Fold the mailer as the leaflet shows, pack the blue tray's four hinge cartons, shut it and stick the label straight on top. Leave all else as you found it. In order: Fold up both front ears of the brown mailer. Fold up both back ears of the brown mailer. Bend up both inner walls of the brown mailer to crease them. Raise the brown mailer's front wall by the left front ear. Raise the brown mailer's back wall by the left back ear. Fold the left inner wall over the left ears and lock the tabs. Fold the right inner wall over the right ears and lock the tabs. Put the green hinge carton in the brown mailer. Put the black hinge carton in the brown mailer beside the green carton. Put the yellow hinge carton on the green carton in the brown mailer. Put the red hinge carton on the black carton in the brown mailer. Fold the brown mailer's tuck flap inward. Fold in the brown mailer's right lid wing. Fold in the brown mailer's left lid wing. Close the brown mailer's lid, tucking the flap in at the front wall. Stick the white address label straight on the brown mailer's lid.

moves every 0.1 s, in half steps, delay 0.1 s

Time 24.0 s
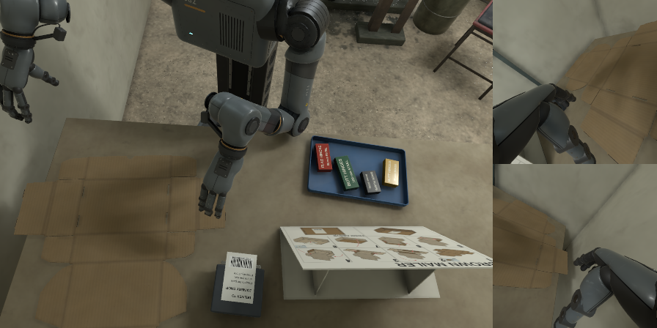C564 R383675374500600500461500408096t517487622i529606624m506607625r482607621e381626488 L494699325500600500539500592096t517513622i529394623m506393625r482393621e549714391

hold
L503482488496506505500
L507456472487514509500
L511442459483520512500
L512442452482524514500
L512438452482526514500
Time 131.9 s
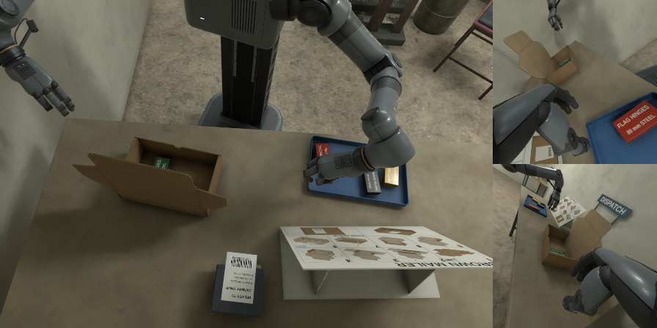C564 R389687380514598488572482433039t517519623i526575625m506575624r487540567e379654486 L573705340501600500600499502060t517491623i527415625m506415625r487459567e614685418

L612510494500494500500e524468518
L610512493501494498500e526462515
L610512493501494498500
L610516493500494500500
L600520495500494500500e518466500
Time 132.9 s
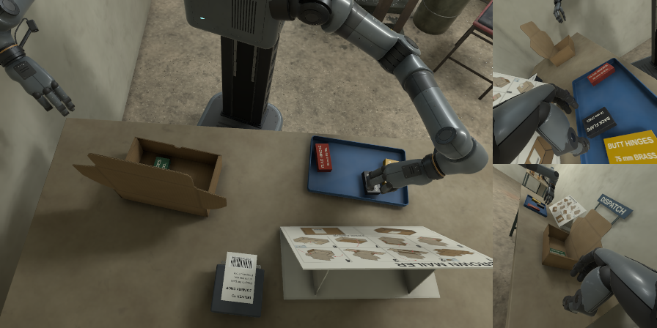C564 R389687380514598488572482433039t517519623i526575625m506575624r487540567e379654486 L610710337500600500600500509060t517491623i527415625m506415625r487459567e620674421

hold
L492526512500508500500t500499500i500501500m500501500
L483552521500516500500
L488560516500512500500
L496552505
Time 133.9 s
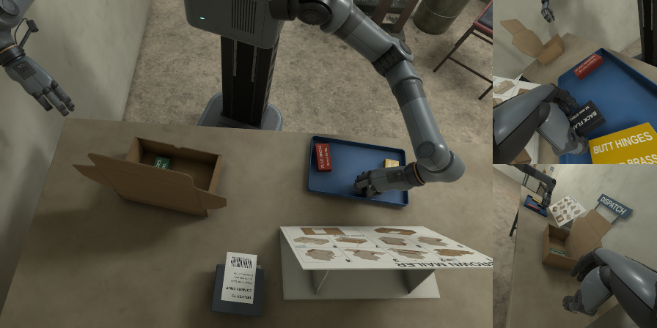C564 R389687380514598488572482433039t517519623i526575625m506575624r487540567e379654486 L608725340500600500600500501058t517491623i527416625m506416624r487459567e618680423

Lt500496500i500503500m500503500
Lt500494500i500505500m500505500
hold
Lt500495500i500505500m500505500
R503498499 Lt500496500i500505500m500505500
Lt500496500
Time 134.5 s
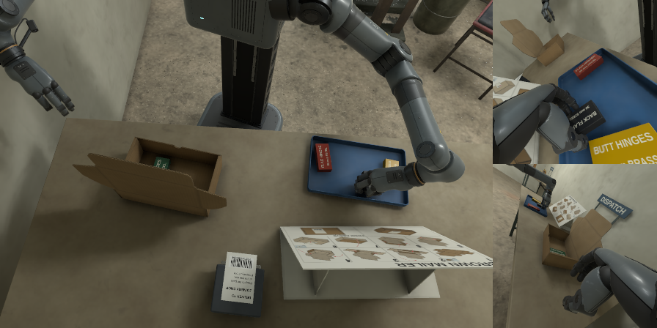C564 R389687380514598488572482433039t517519623i526575625m506575624r487540567e379654486 L608725340500600500600500501047t517484623i527420625m506422624r487459567e618680423

Lt500496500i500505500m500504500
Li500505500m500504500
L502502501t500501500i500505500m500504500
Li500505500m500499500
Li499506500
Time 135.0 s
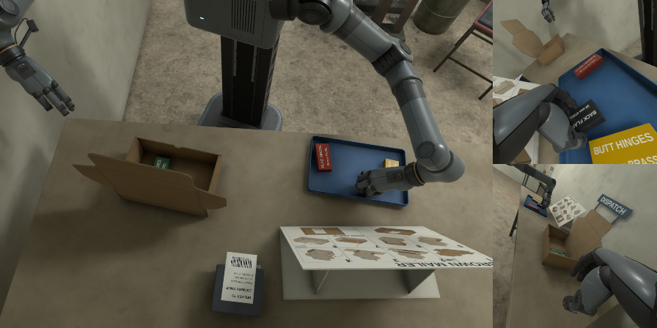C564 R389687380514598488572482433039t517519623i526575625m506575624r487540567e379654486 L608725340500600500600500501042t517484623i526424625m506426625r487459567e618680423

Li499506500
Li499506500
Li499507499
Lt500496500i500503499m500502500
Lt500489499i500505499m500504499r500500498
Lt501483497i499507498m500507498r500500497
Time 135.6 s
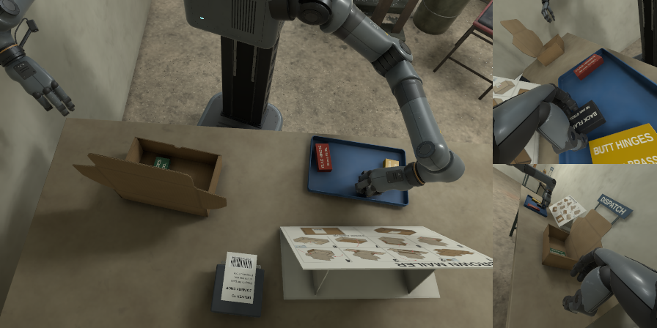C564 R389687380514598488572482433039t517519623i526575625m506575624r487540567e379654486 L608725340500600500600500501041t517484623i526428625m506425624r487459567e618680423

Lt501484497i499508498
Lt502484497i499510498m500507498r500500497
R500500500 Lr500500497
hold
Lr500500497
hold
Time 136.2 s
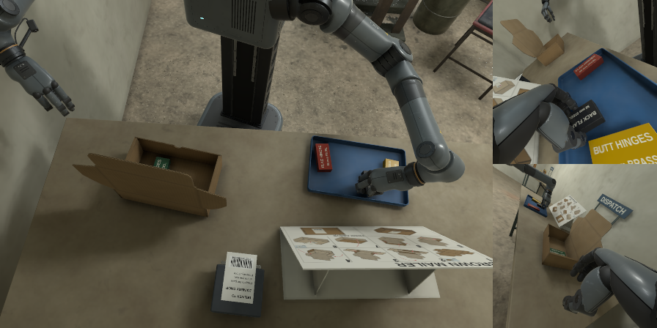C564 R389687380514598488572482433039t517519623i526575625m506575624r487540567e379654486 L608725340500600500600500501037t517481623i526428625m506427624r487459560e618680423

L502500501
L502490501r500499497
L502476501
L500468500
L494466499
L458464500497502501500r500499499
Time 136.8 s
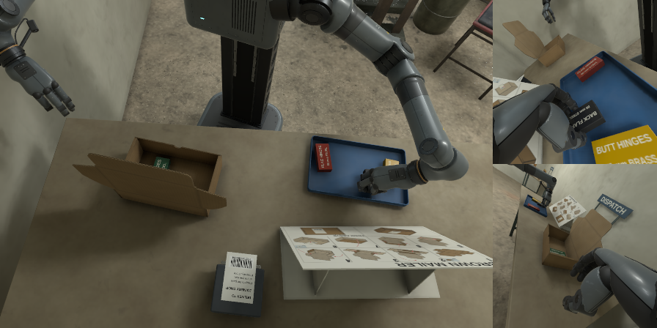C564 R389687380514598488572482433039t517519623i526575625m506575624r487540567e379654486 L608720340500600500600500501037t517481623i526428625m506427624r487458557e619678423

L418462500497504501500
L397468502497504501500
R497500501 L393474502497504501500e498504499
L392476504497504501500
L394478504497506501500
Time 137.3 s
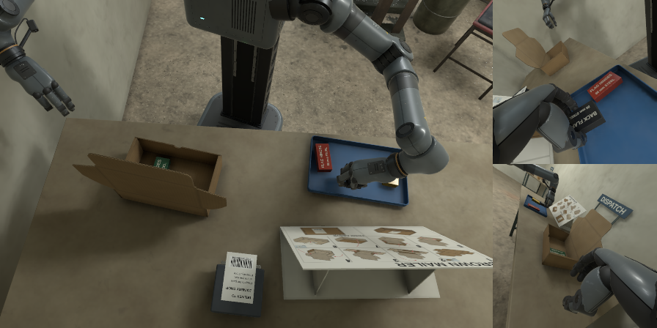C564 R389687380514598488572482433039t517519623i526575625m506575624r487540567e379654486 L585712340500600498600500498037t517481623i526428625m506427624r486457556e618679423

L394478504
L392478504497504501500
L393478502497504501500
L393478502499506502500
L393480502500506500500
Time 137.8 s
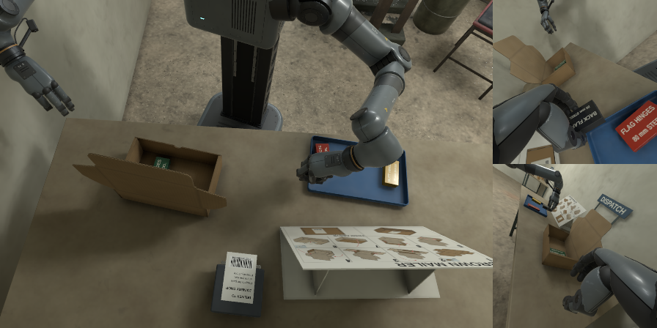C564 R389687380514598488572482433039t517519623i526575625m506575624r487540567e379654486 L556707341501600496600499494037t517481623i526428625m506427624r486457556e615680415

L392480504
L392480504498504499500
R500500500 L392482504499506502500
L393484502499504502500
L393486502500504500500
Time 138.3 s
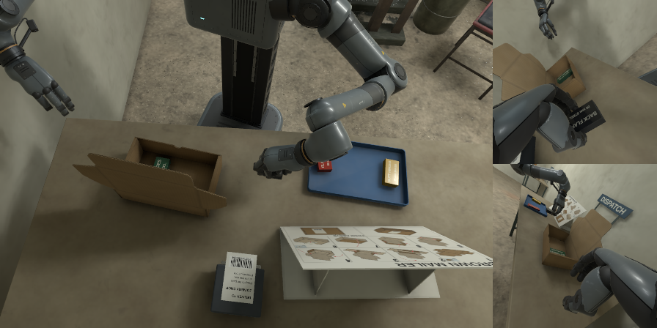C564 R389687380514598488572482433039t517519623i526575625m506575624r487540567e379654486 L530702342501600496599498489037t517481623i526428625m506427624r486457556e609680402

L389488500502506501500
L389492500502506501500
L389498500502504501500
L389504500501504503500
L392512499501506503500
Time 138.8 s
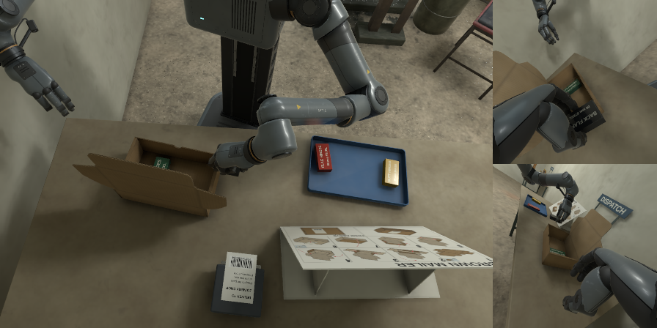C564 R389687380514598488572482433039t517519623i526575625m506575624r487540567e379654486 L498700343502600498599498485037t517481623i526428625m506427624r486457556e588682381

L394522498501506503500
L402540497501504503500
L410556497501504503500
L436570498502504501500
L462576500
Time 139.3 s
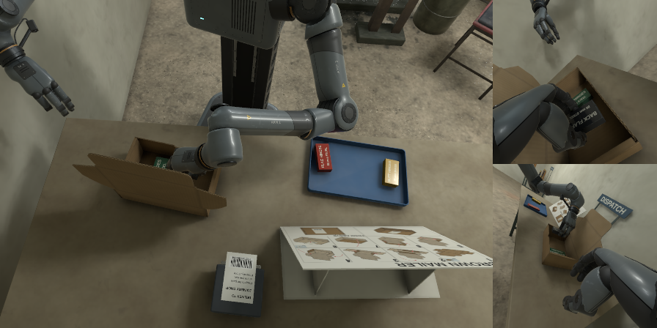C564 R389687380514598488572482433039t517519623i526575625m506575624r487540567e379654486 L473708342501600500598499481037t517481623i526428625m506427624r486457556e572685375

L485568499
L498550499
R502500501 L503534499499500502500t503484497m500506499
L502524501
L500514500
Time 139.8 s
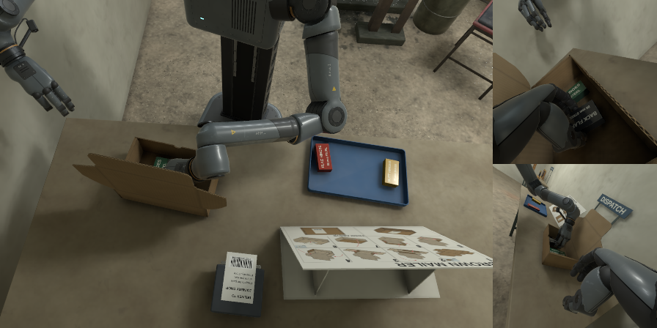C564 R389687380514598488572482433039t517519623i526575625m506575624r487540567e379654486 L468724342500600500598500480037t517481623i526428625m506427624r486457556e568690378

hold
hold
L500500500t501488498i499507499m500504499
L500494500t500496500i500502500m500502500
L500472500t500501500i500499500m500499500
R499498502 L503444499
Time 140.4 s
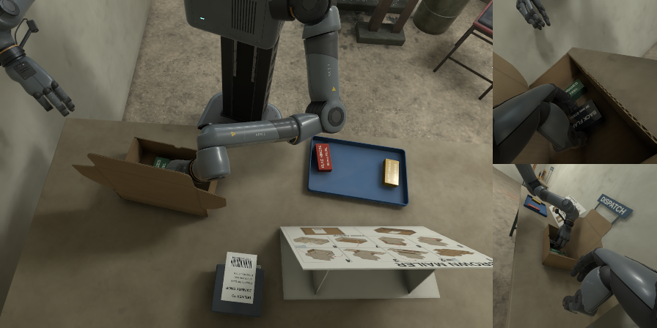C564 R389687380514598488572482433039t517519623i526575625m506575624r487540567e379654486 L468725342500600500598500480038t518482624i526428625m506427624r486457556e568690378

L516420499498504490500m500499500
L538408496494510480500t500501500i500499500m500499500
R501500498 L564418491493512472500t500504500i500495500m500495500r500500501
L586440488494514471500t500506500i501491500m500493500r500501505
L600462486496514471500r500503506
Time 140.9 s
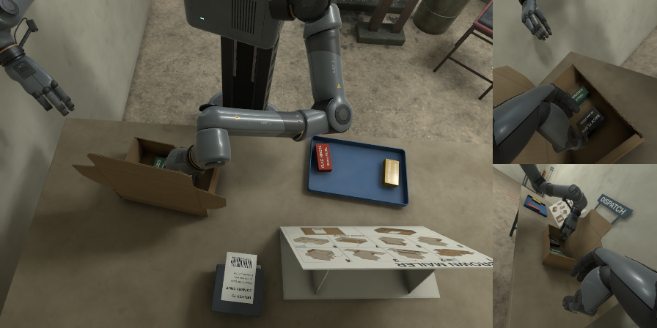C564 R389687380514598488572482433039t517519623i526575625m506575624r487540567e379654486 L479704341515599495595484473045t517485624i526424625m506423624r486457557e571678371

L607476485499512475500m500496500r500502507
L612490485499510479500t499501500r500501505
L612500485501508485500r500500504
L612506485502504487500
L613510487503504490500r500500502
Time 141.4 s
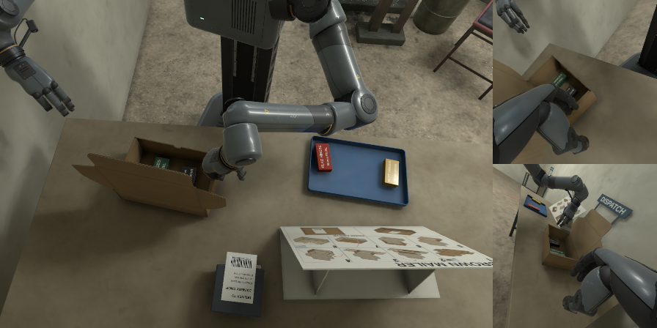C564 R389687380514598488572482433039t517519623i526575625m506575624r487540567e379654486 L505700337531595491588468465054t517489623i527418625m506418624r487460565e583673373

L613514490504502495500
L613516490505502498500
L613518492505500498500
L612518494504498500500
L611518496505498503500
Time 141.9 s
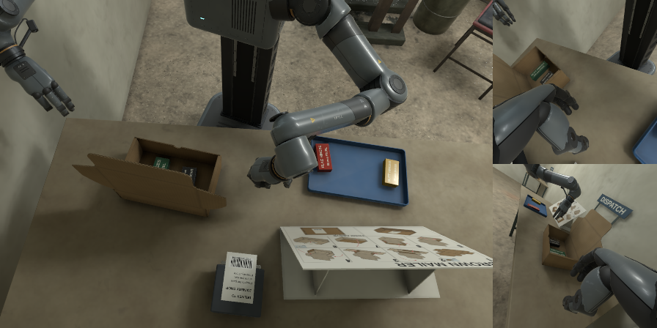C564 R389687380514598488572482433039t517519623i526575625m506575624r487540567e379654486 L535703334534594493586466463054t517489623i527418625m506418624r487460567e602668384

L612518498506498505500
L613518501506498505500
L615518502505496507500
L614514504505494509500
L615512506504494511500e528492549
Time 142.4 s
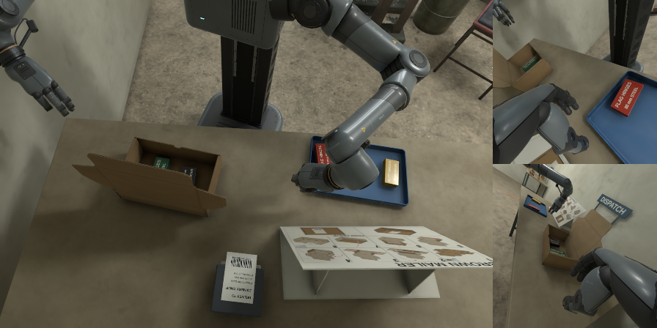C564 R389687380514598488572482433039t517519623i526575625m506575624r487540567e379654486 L565708334529596498589473463054t517489623i527418625m506418624r487460567e615662399

L615510511504494511500e522498546
L613510514506494512500e519496540
L614506517503494512500e517496539
L612502521502492514500e514498536
L612498525501490516500e512496535
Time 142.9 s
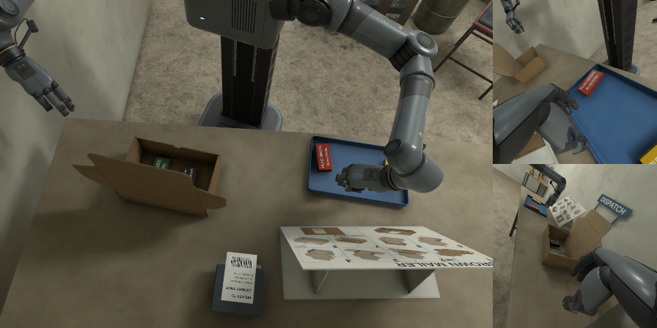C564 R389687380514598488572482433039t517519623i526575625m506575624r487540567e379654486 L598711338515599503594487468054t517489623i527418625m506418624r487460567e622660413

L610496529499490515500e510496529
L610494535495490515500e513482533
L600494537494490513500e512480530
L560496522497494507500e506490512
L519500507
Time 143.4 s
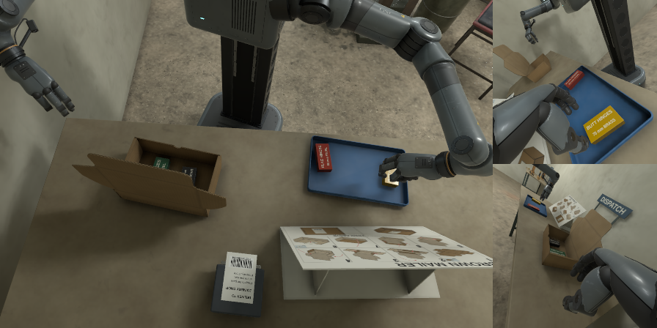C564 R389687380514598488572482433039t517519623i526575625m506575624r487540567e379654486 L624710345501600500597499476054t517489623i527418625m506418624r487460567e625658420

R498502499
hold
L498504504t500501500i500499500m500499500
R501498503 L495524524500498500500
R502498501 L493546543
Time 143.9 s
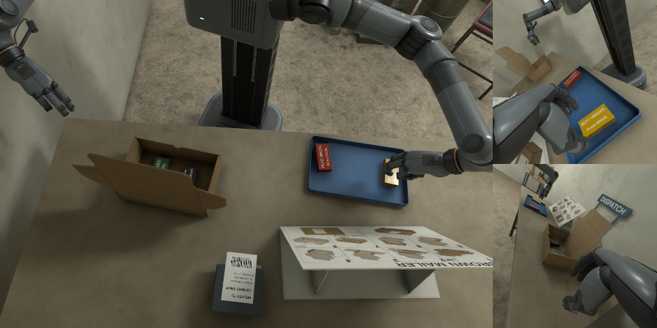C564 R389687380514598488572482433039t517519623i526575625m506575624r487540567e379654486 L626710346500600500597500477055t517489623i527418625m506418624r487460567e625659422

L494556535
L498552514
L498544499
L499534497
L500518500
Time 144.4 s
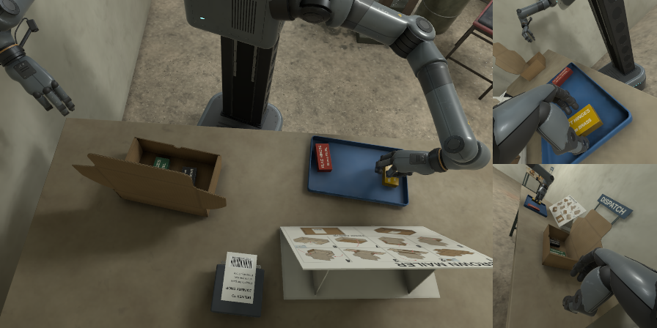C564 R389687380514598488572482433039t517519623i526575625m506575624r487540567e379654486 L625724352500600500598501478056t517489623i527417625m506417624r487460567e625664426

hold
hold
Lt500497500i500503500m500502500
Lt500495500i500505500m500505500
hold
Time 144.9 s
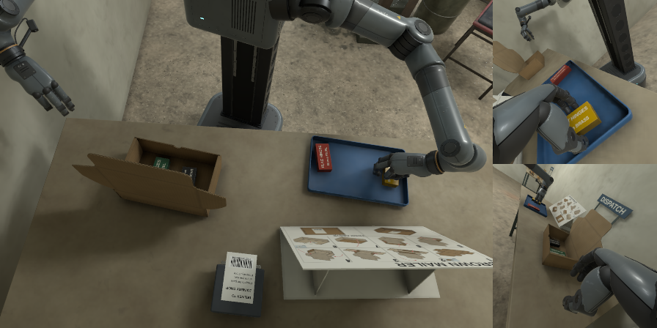C564 R389687380514598488572482433039t517519623i526575625m506575624r487540567e379654486 L625725352500600500598500478051t517486623i527419625m506419624r487460567e625664426

Lt500496500i500505500m500505500
Lt500496500i500505500m500505500
Li500505500m500505500
Lt500496500i499506500m500505500
Lt500501500i499506500m500505500
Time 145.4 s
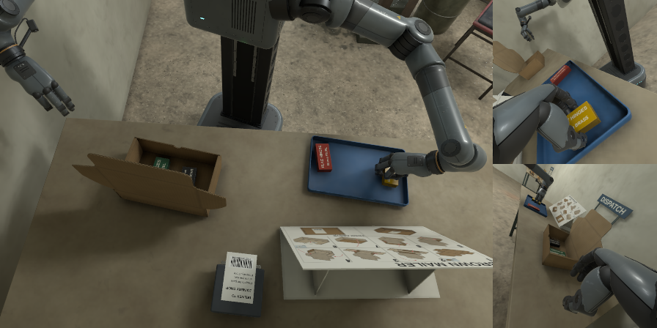C564 R389687380514598488572482433039t517519623i526575625m506575624r487540567e379654486 L625725352500600500598500478040t516482624i526425625m506426624r487460567e625664426

Li499506500m500499500
R500500500 L501502498t501496499i500502499m500501499
Lt501488498i500503499m500503499r500500497
R500500500 Lt502482497i500505498m500507498
Lt501483497i499507498r500500497
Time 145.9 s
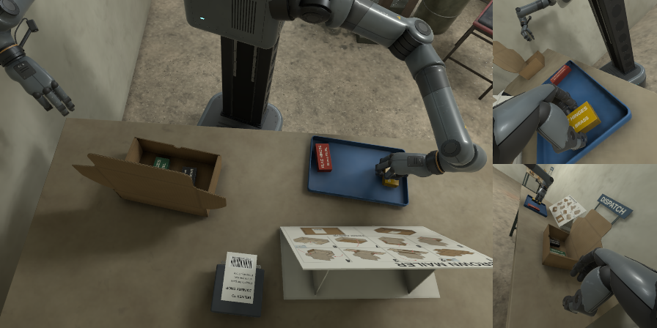C564 R389687380514598488572482433039t517519623i526575625m506575624r487540567e379654486 L625725352500600500598501478038t517481623i526427625m506427624r487460565e625664426

L498500499i499508498m500508498r500500497
Li499508499r500500497
Lr500500497
Lr500500497
L500498500
